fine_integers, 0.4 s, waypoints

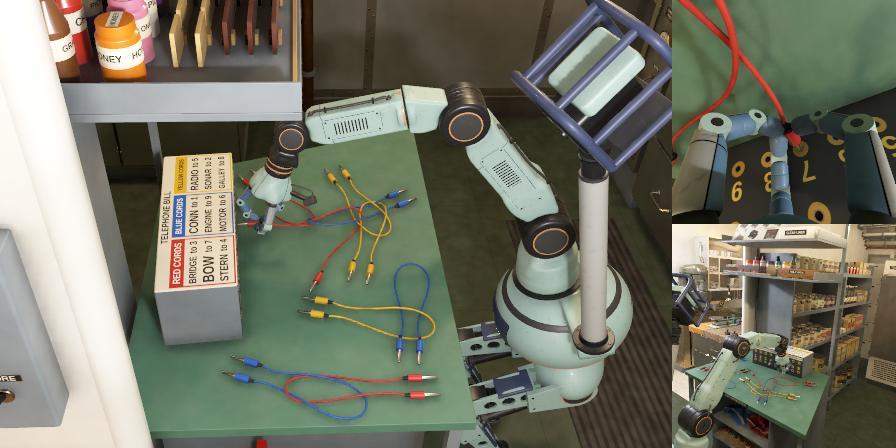R 638 20 29, 33 8 -94, 68 68 29, 7, tips 0 -8 130, 11 10 132, -10 -1 130. Base. Camera 521 1277 1112, -4 -76 -65, -100 3 2
63761,1966,2946,11243,26208,2993,655,0,-846,12992,1136,1032,13234,-1000,-59,13007,0,0,0

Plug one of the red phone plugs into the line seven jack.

64864,2188,3397,10342,24180,4721,0,0,153,12394,-594,-324,11775,602,-364,11911,9,-4,0
